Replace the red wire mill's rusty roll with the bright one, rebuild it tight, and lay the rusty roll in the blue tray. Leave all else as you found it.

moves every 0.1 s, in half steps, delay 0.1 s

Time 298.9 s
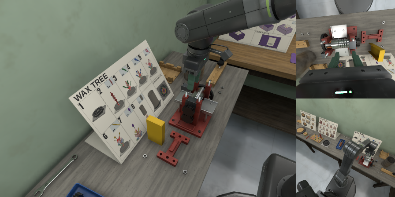C544 R537605381500600500446500416040e576495317

R511514604
R511528600
R511546594
R508560586
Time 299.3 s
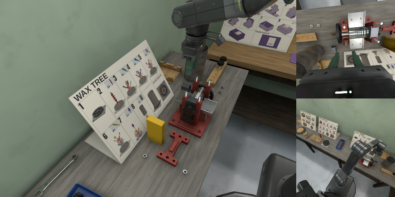C544 R539608400500600499446499416040e572501329

R508574572
R507586556
R504590538
R501584522
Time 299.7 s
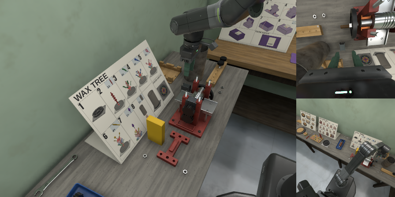C544 R541626418500600499446499416040e566516348

R500564508
R502540502
R502518498
hold
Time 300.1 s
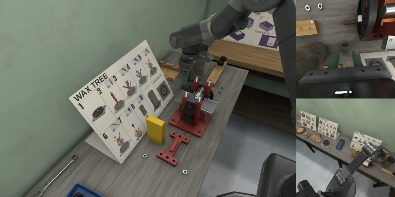C544 R541638420500600500446500416040e563521353

hold
hold
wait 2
R500496496
hold
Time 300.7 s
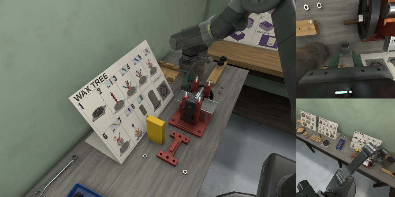C544 R541639420500600500446500416040e563521352

hold
hold
R500516498
R500532498
R500536498
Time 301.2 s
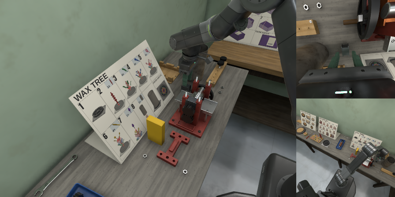C544 R541641420500600500446500416040e562522354

R500530498
R500518496
hold
hold
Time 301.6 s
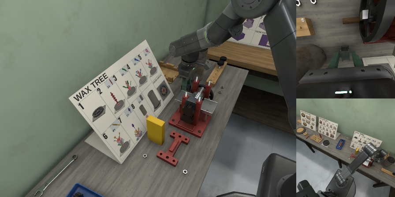C544 R541647420500600500446500416040e561525355

R502498498502500500475
hold
hold
hold
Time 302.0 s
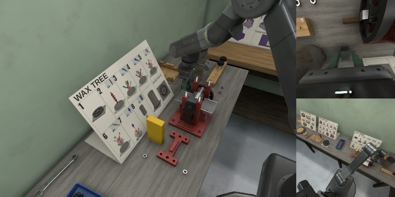C544 R541647420500600500446500416040e561524355

R500498498
R500498498
hold
hold
R500480498
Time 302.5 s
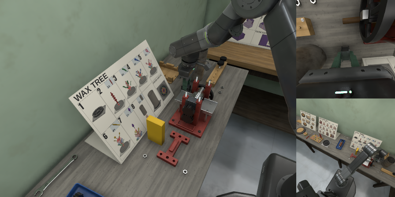C544 R541647420500600500446500416026e561524355

R500460496
R502432494
R504412492
R503398486
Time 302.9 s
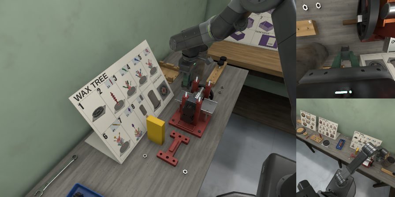C544 R541634419500600501446501416026e564518350

R505396480
R508398470
R512402461
R515408447
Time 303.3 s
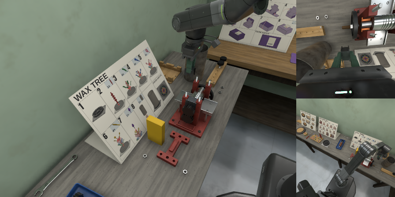C544 R542615415500600501446501416026e569509342

R519418435
R522436421
R525456413498498500500
R524482421
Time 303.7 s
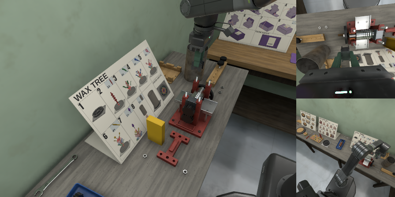C544 R547599398500600501447500415026e579496322

R519504437
R510522461
R503530484
R502532496
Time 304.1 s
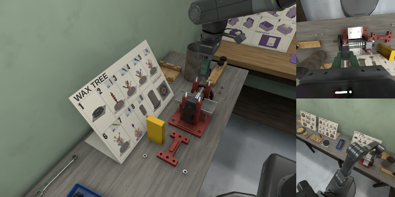C544 R550602389500600500447500415026e581494317

R502526498
R502512498
hold
hold
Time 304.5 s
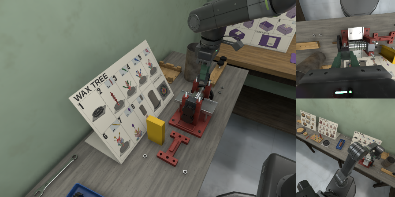C544 R550607389500600500447500415026e580495319

R500498498
R500502498
R500508500500502500500
R502510500
R502508500
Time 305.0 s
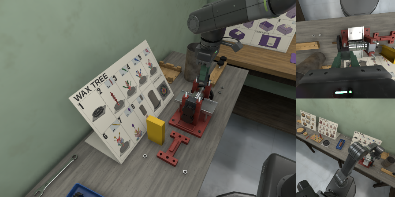C544 R550609389500600500446500416026e579495321

R502508498
R502508496
R500508498
R500508498
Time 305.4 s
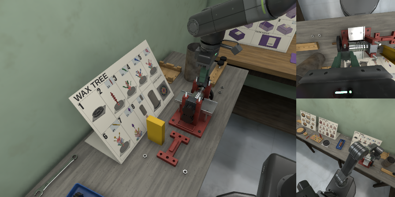C544 R550611389500600500446500416026e578496322

R500510498
R500510498
R500508498
R500508498
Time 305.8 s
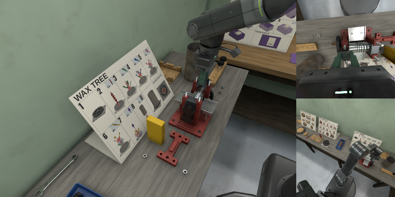C544 R550614389500600500446500416026e577497323

R500508498
R500508498
R500508498
R500510498
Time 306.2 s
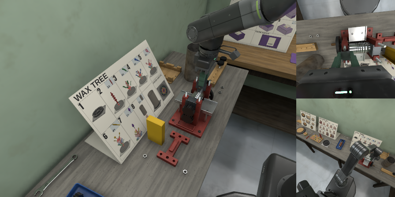C544 R550616389500600500446500416026e577497324

R500510498
R500510498
R500508498
R500508498
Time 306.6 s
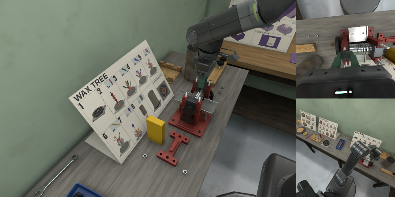C544 R550619389500600500446500416026e576498325

R500508498
hold
hold
R500498498
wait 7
R500498498500500500514
hold
hold
hold
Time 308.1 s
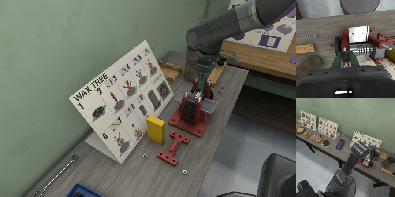C544 R550619389500600500446500416026e575498326

hold
hold
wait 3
R502484498
R500468496502500500540
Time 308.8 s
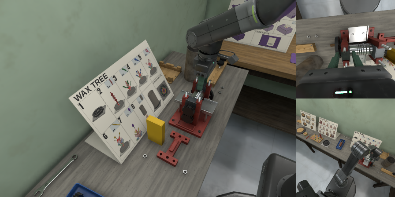C544 R550619389500600500446500416040e576498325

R496452492502506502500
R485446485500514500500
R466448470500532500500
R447460453500550500500
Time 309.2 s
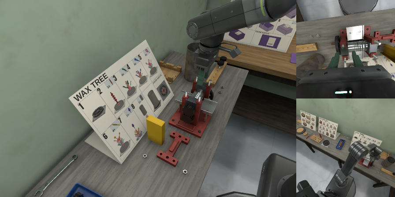C544 R547609387500600500440500420051e578495318

R433472439500562500500
R424486434500568500500
R422496432500572500500
R422504432498574502500
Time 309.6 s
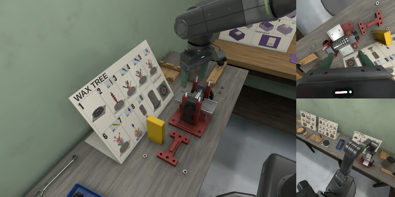C544 R533604375501600501410501456080e575493311

R422512432498574502500
R422518434500572502500
R424524434500572500500
R427528436500570502500
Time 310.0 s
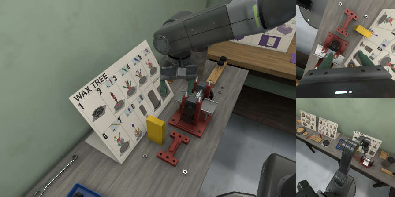C544 R516607360501600501400501508080e568495307

R435534441500562502500
R445538451498552502500
R464536470498534502500
R483526485500518500500
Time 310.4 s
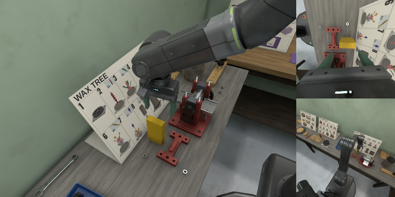C544 R502615349501600500413500549080e559498305

R496514494
R502504496500502502500
hold
R502498500
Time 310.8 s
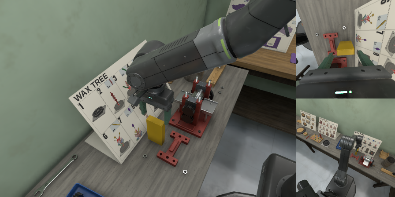C544 R501618348500600500416500554080e558499305

hold
hold
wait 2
R504498500
hold
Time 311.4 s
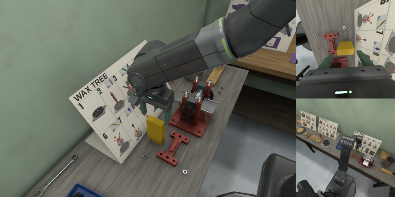C544 R501618348500600500415500553080e558499305

hold
R502500500
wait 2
R502510500
R502524500
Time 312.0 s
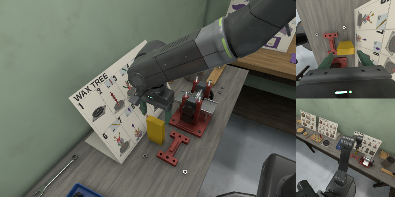C544 R501619348500600500415500553080e557499306

R502536500
R502536500
R502532500
R500524498
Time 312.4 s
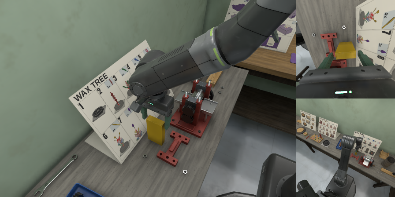C544 R501626348500600500415500553080e553502308

R502514498
hold
hold
R502498500500500500472
hold
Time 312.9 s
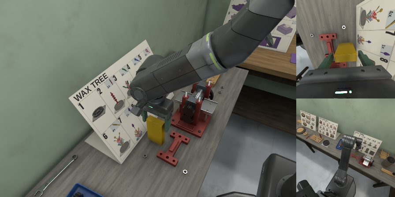C544 R501628348500600500415500553080e552503308

hold
hold
hold
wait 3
R504480500
